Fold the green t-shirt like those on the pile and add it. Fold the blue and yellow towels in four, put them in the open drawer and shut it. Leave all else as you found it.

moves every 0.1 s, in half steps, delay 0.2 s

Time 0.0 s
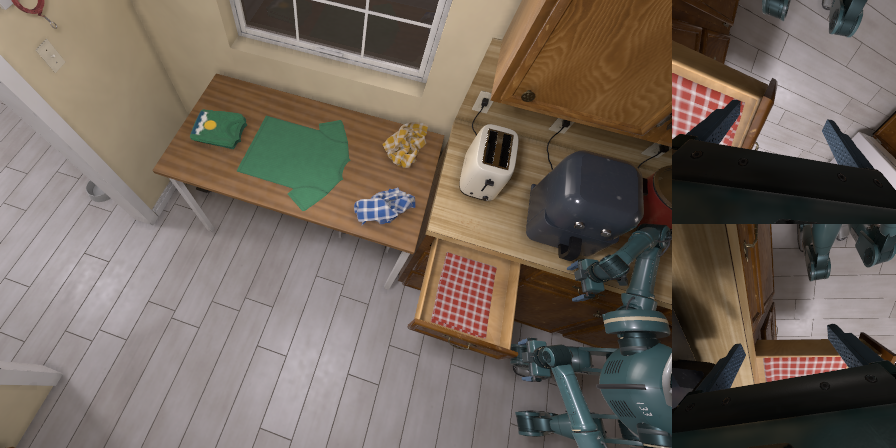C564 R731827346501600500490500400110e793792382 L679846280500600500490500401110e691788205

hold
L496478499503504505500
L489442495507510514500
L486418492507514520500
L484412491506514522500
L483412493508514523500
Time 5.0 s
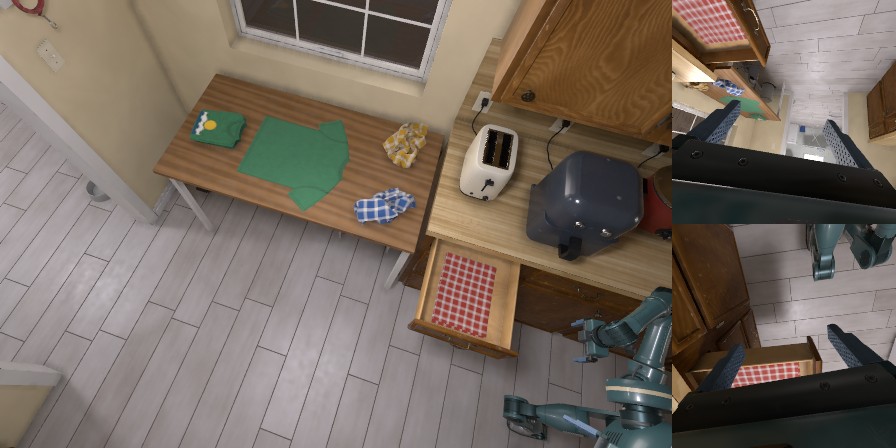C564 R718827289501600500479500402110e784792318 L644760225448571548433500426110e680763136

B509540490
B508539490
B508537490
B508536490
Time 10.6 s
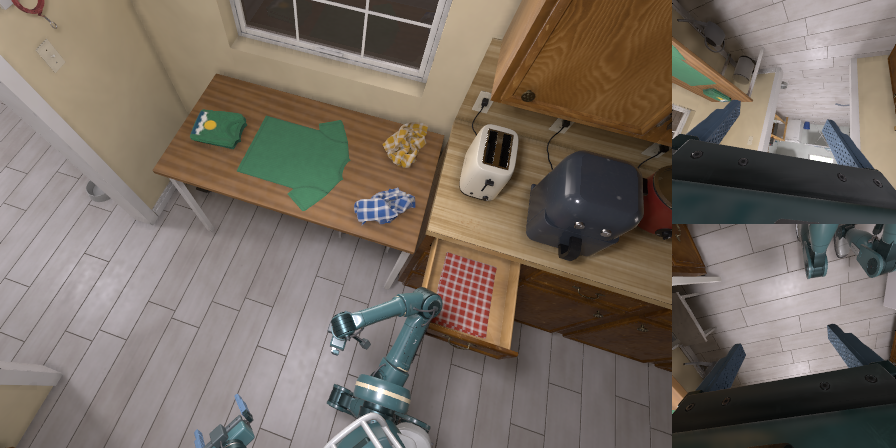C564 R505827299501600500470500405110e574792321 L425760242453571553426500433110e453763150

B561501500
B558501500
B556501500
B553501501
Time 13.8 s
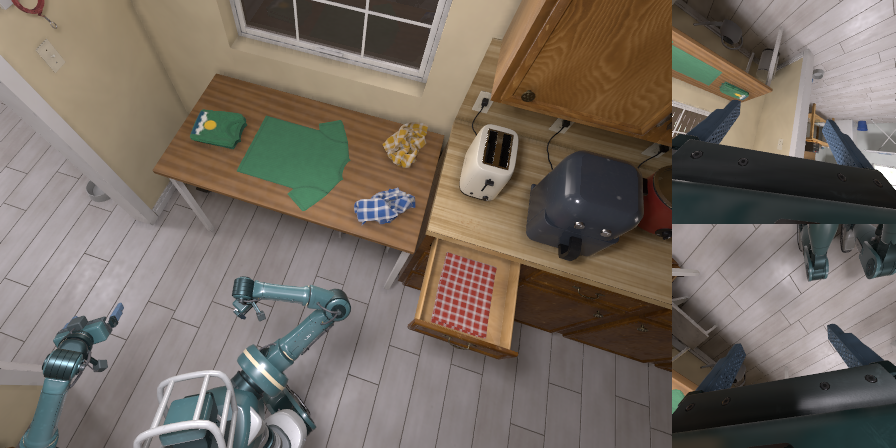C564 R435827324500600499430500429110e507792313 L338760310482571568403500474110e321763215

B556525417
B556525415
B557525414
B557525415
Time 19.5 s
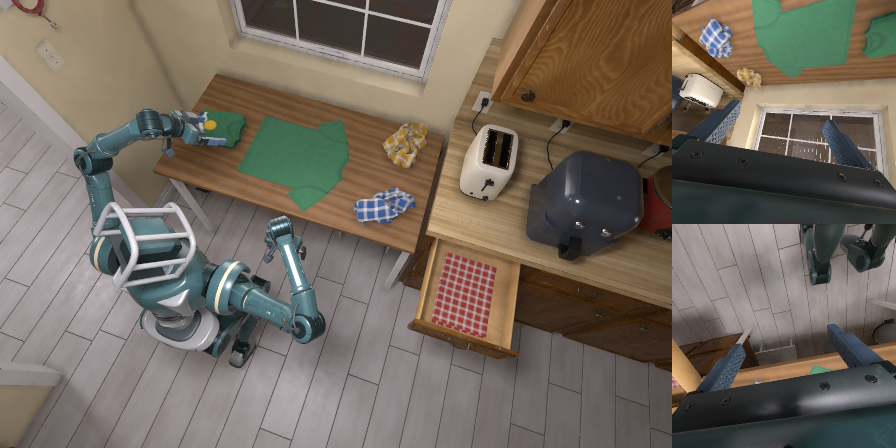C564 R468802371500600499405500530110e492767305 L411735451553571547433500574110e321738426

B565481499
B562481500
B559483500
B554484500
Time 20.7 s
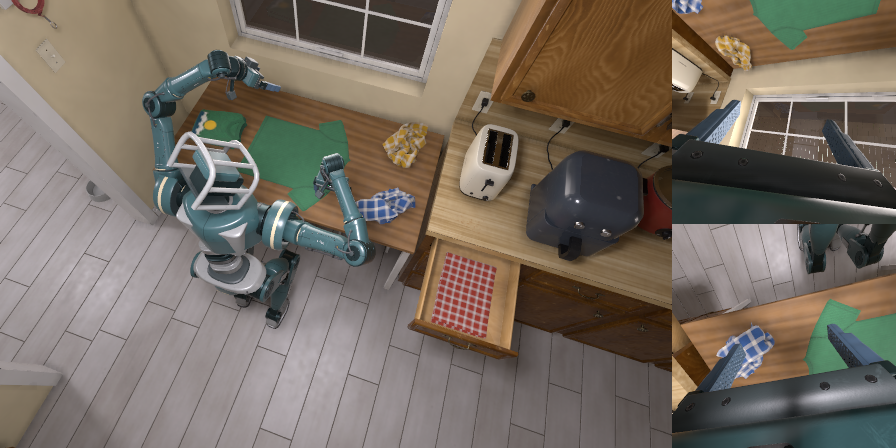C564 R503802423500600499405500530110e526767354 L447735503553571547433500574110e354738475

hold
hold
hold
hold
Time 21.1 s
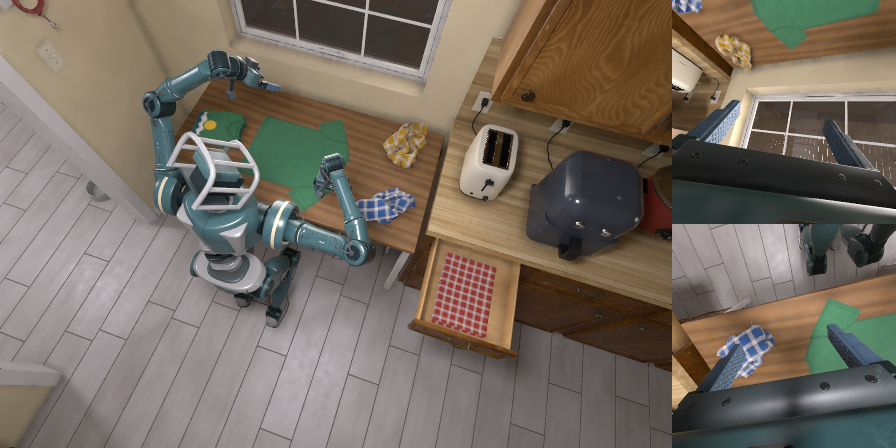C564 R503802422500600499405500530110e525767354 L446735502553571547433500574110e354738475

L480540497493494504494
L463580492487488509488
L455598492485486510500
L455598492483488510491
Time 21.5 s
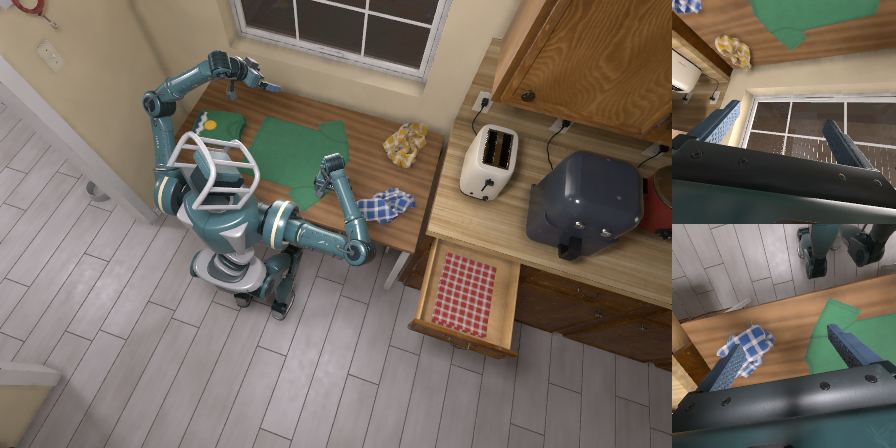C564 R503802422500600499405500530110e525767354 L444741502550573546431501572106e350740477

L455596490483488510500
L455596490483486510494e461524514
L455594490482486512500e464522511
L455594490484486512494
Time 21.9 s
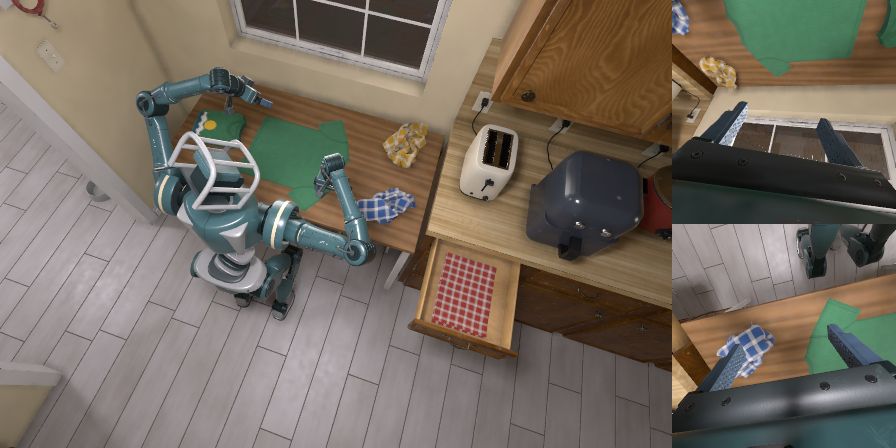C564 R503802422500600499405500530110e525767354 L434762500540582542424504565088e341746482

L455596490485488510500
L457594491483488510493
L455592490483486510500
L456594488484486512495e473528509
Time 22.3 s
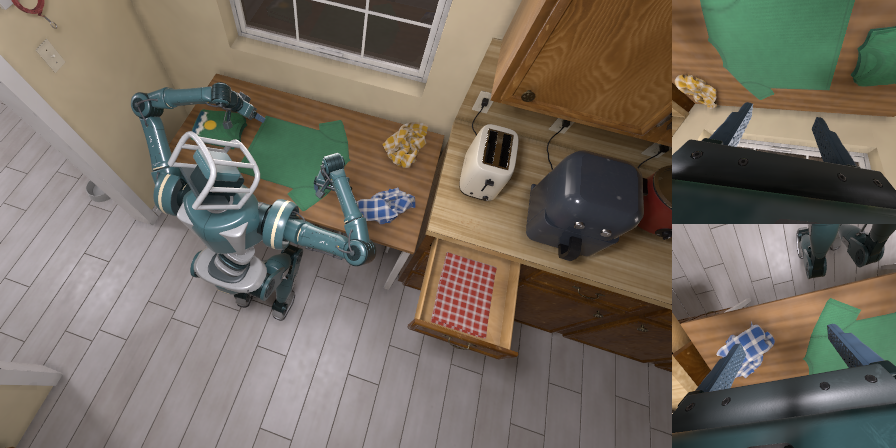C564 R503802422500600499405500530110e525767354 L424782498530589535418505557076e334753485

L456594488484486512500e475528508
L456594488483486510493e475532510
L455594490483488510500e474536512
L455592490483488510494e478538511
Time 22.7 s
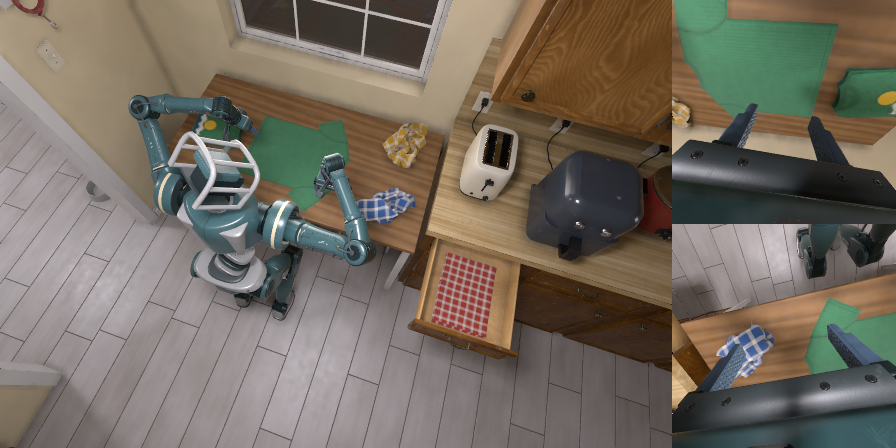C564 R503802422500600499405500530110e525767354 L413805495518595526411504546061e328759487

L456592488485486510500e481538509
L457592489485486510494e481538509
L457592491485486510500e483538508
L457588489485488510500
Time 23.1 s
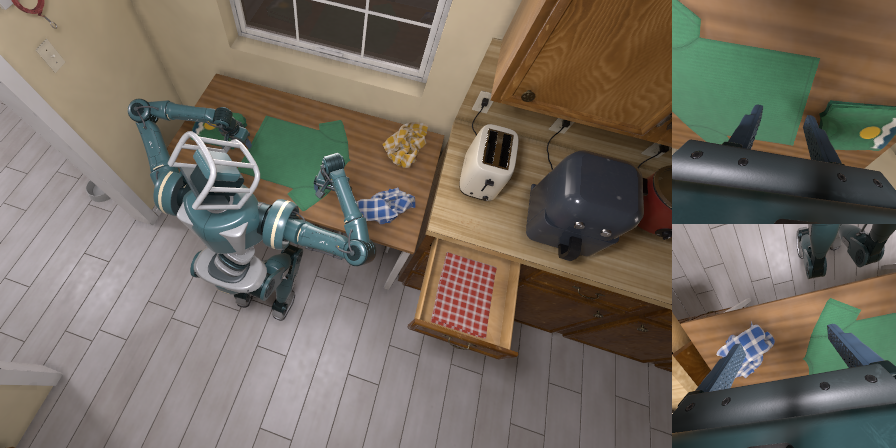C564 R503802422500600499405500530110e525767354 L405823493509598517407502537051e323768490

L473554493490494506500
hold
L500500500
hold
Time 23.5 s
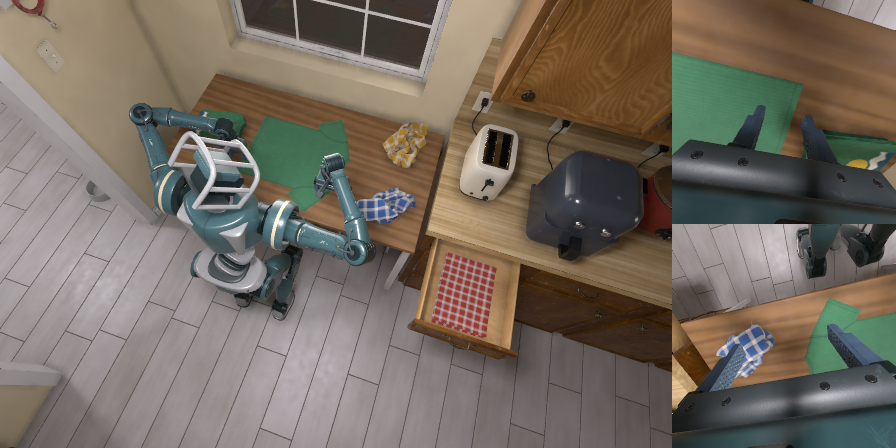C564 R503802422500600499405500530110e525767354 L397838492503600508405500531049e321773490

hold
R500502500
R499504502501502502500
R501510504503504505500
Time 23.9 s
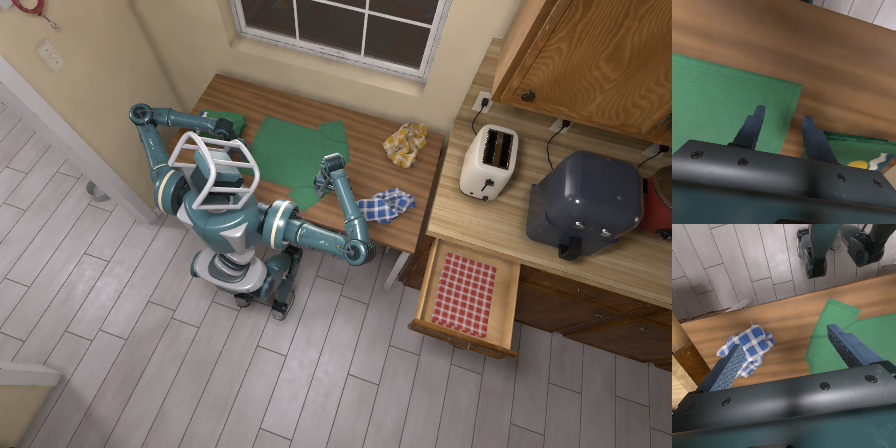C564 R503802422500600499405500530110e525767354 L398837492503600508405500531049e321773490

R500514506504506507500
R499518510504506509500
R496524514505508512500e517538507
R493528517507508514500e520550510
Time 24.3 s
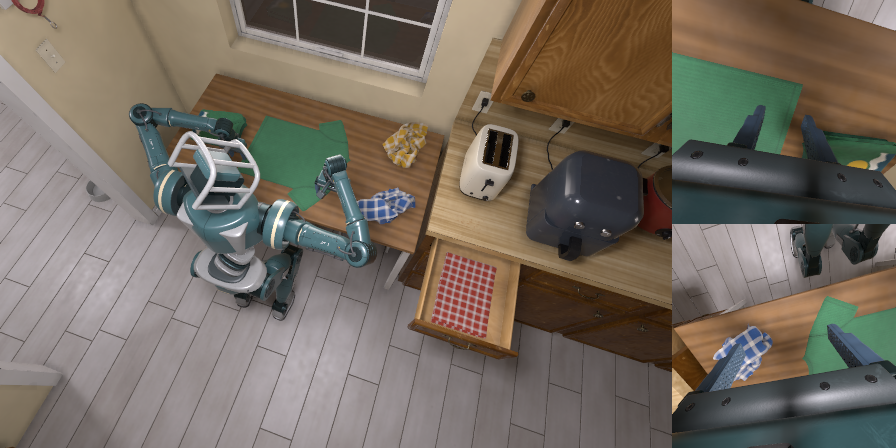C564 R503805424494600502406494534110e527771354 L398837492503600508405500531049e321773490

R490530520506508516500e521552516
R485532525504508516500e522550520
R477534531504506516500e522550533
R470536535504502516500e523550539
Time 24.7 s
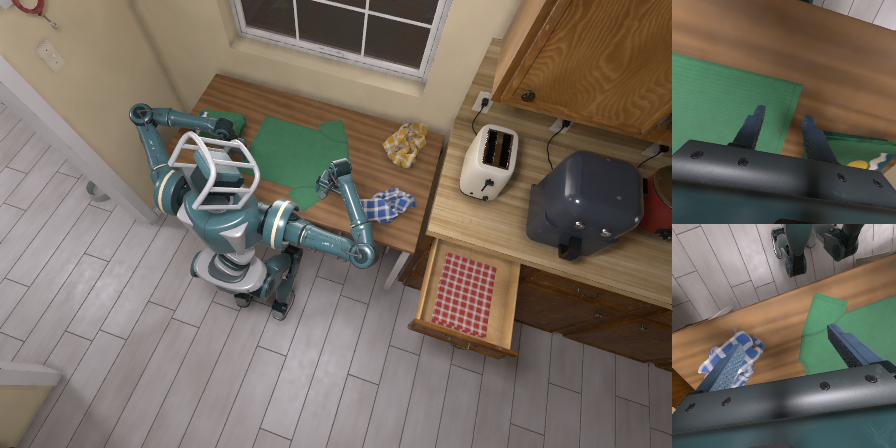C564 R501811428484598507410482539110e532782357 L398837492503600508405500531049e321773490

R465534538502502515500e523546547
R458532541501500513500
R452530541501498511500e518538563
R448528540500496506500e515526568 Le500500500
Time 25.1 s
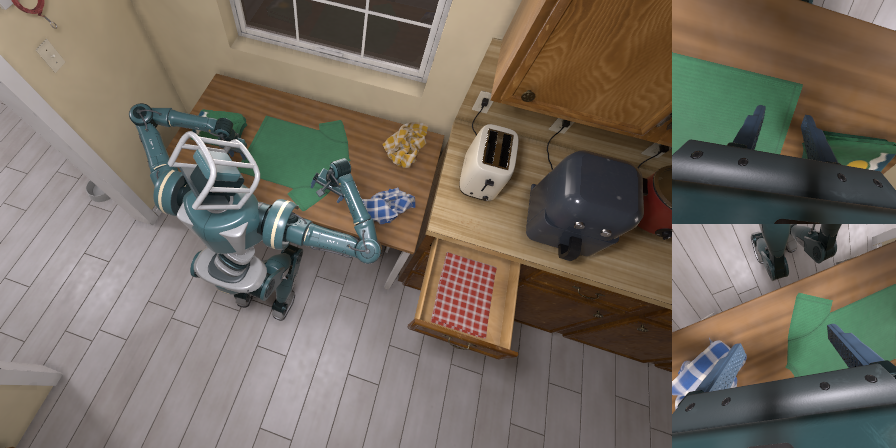C564 R493819436473596508413472540110e536792367 L398837492503600508405500531049e321773490

R445526537497494503500e512512572 Le500502500
R440524538498492499500e509502581
R444524533497492495500e504494578 Le501496498
R450522524496492493500e499484572 Le502498499
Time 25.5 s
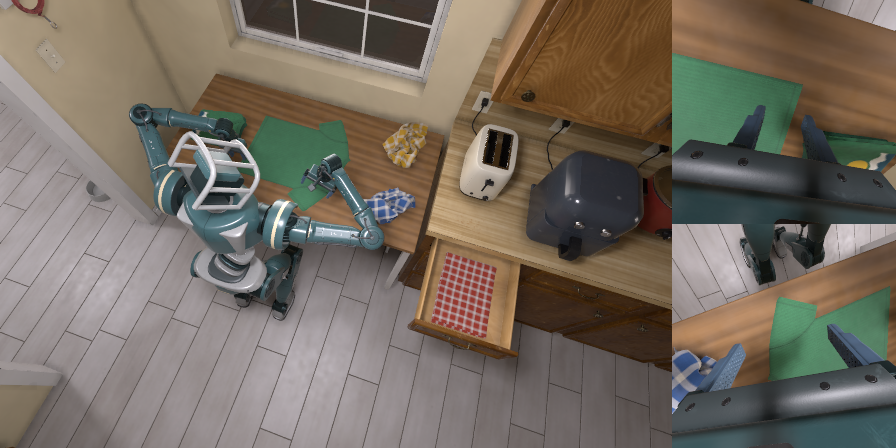C564 R480825446471595506411471536110e539796383 L398837492503600508405500531049e321773490

R456520519497492489500e494474571
R460520516497494487500e494468562
R470520513498496485500e489466557
R477518508498496485500e487464550
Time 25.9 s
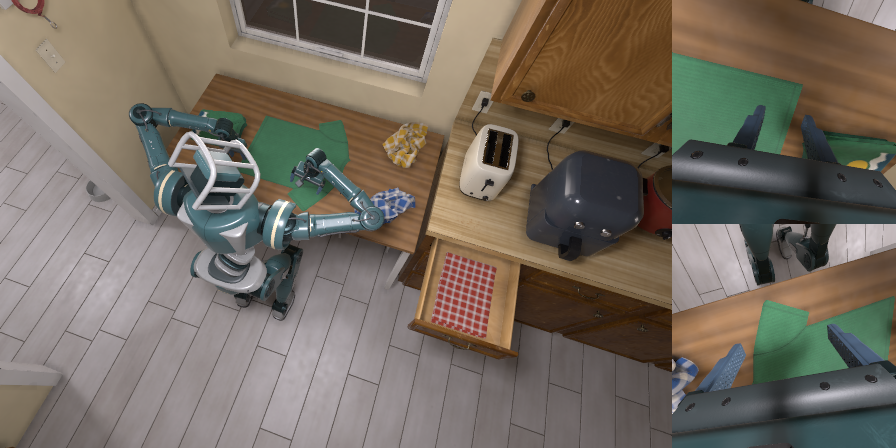C564 R472829449478598502408479532110e538791399 L398837492503600508405500531049e321773490

R484518506498498483500e484460545
R488514505498498483500e486460538
R493512504500498485500e484462531
R497510503499500487500e487470524
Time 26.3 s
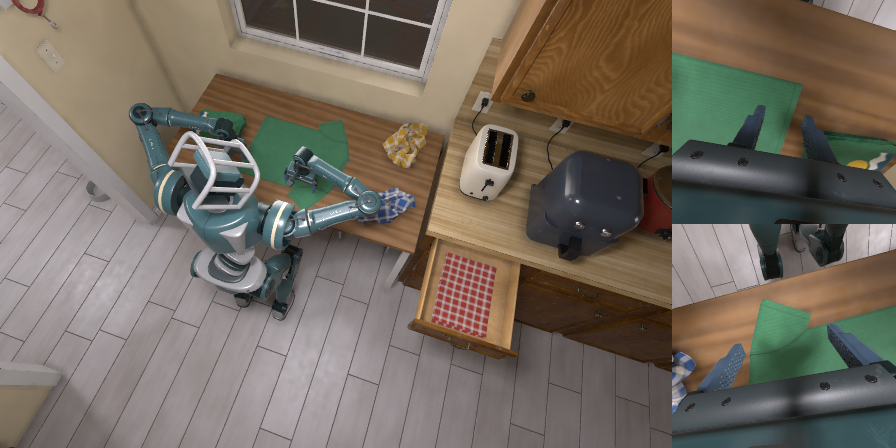C564 R468833451490600500405491531110e535783409 L398837492503600508405500531049e321773490

R501508502501500488500e489476518
R502508501500500492500e491482512
R500504500499500496500e497488505
hold
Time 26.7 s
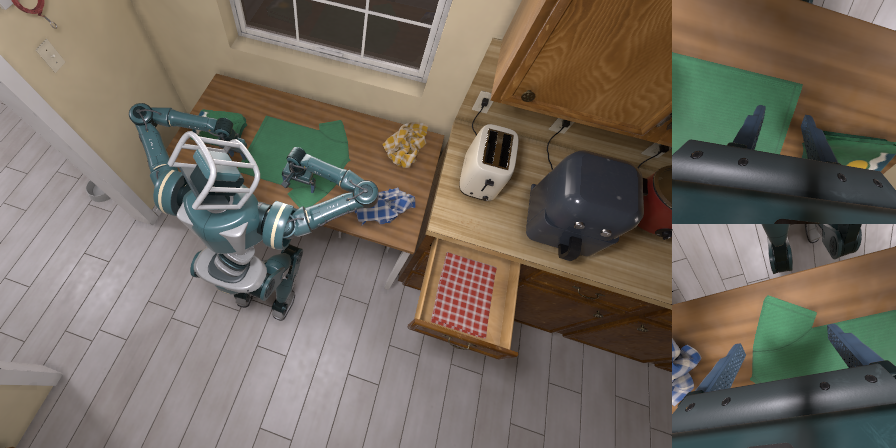C564 R468835451499600500405499531110e533777413 L398837492503600508405500531049e321773490

hold
R501520496500500500483 L500516500
R503538490501500498466 L500534500502498501500
R503546488 L501542498504498499500
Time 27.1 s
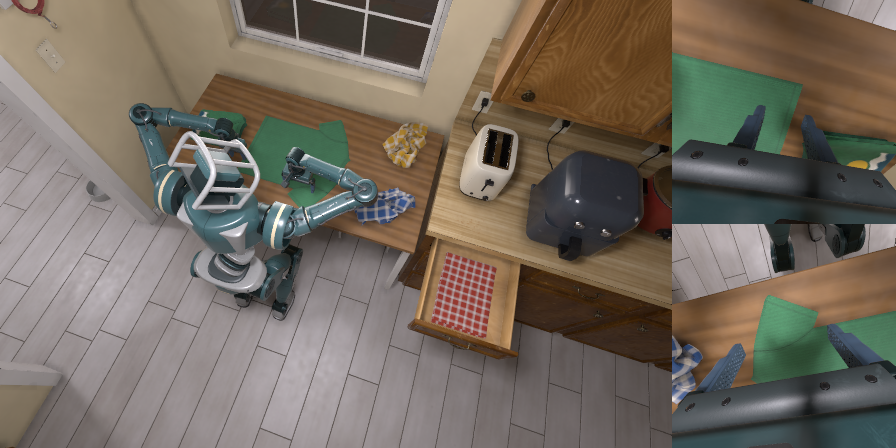C564 R468836451500600500405500531105e533777413 L398839492503600509405500531049e321773491

R503546488500500500462 L499540498504500499500
R503546488 L498540499
R503546488502500501463 L500542500502500499500
R503546490 L501542498504500499500
